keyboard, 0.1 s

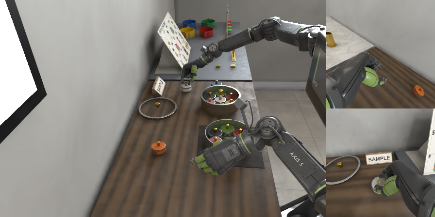R 71 726 1367, -32 80 -51, -84 1 54, 13, tips 15 27 124, 15 67 126, 6 43 74, -10 40 66, -22 39 59. L 60 591 634, -55 64 54, 71 1 70, 13, tips 15 -27 124, 15 -66 125, 7 -44 74, -10 -40 66, -21 -39 60. Base. Camera 778, -4 54 84, 100 7 0

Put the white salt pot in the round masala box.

R> f2 x4 thumb 0 5 0 index 0 -6 0
